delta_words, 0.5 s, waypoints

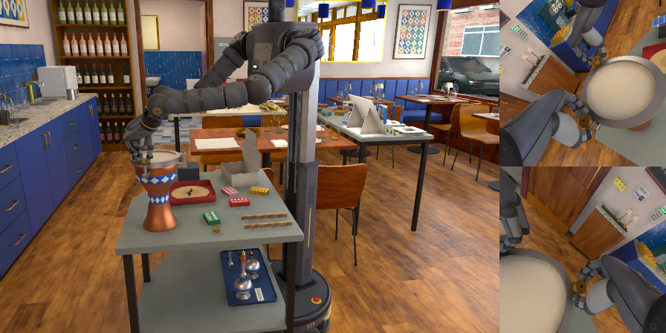R -428 371 1432, 0 100 1, -97 0 -23, 27, tips 15 26 124, 24 68 125, 6 69 125, -10 42 56, -22 42 51. L -364 371 1264, 0 100 -1, 84 -1 -54, 27, tips 16 -26 124, 24 -68 125, 7 -68 125, -10 -41 57, -22 -42 51. Base. Camera 666, 0 30 95, 100 0 0

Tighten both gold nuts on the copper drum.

R up 1 away 1 ccw 46 tipright 1 open 3t500498500i500500500m500501500r500499507l500498504 L right 1 away 2 ccw 44 open 3t500502500i500499500m500499500r500501503l501502505 B500500500
